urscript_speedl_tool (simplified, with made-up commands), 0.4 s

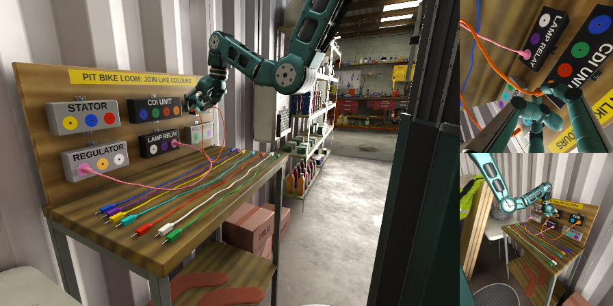R -136 67 827, -67 64 38, -56 -77 32, 21, tips 0 30 106, 14 8 152, -8 5 149. Base. Camera 267, 0 27 96, 100 2 0

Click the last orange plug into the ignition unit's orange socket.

speedl(in_tool([-0.002, 0.016, 0.021, 0.00, 0.00, 0.00]), a=5)
rq_move(245)
set_thumb([0.000, 0.000, 0.000])
set_index([0.000, 0.000, 0.000])
set_middle([0.000, 0.000, 0.000])
set_base([0.000, 0.000, 0.000])
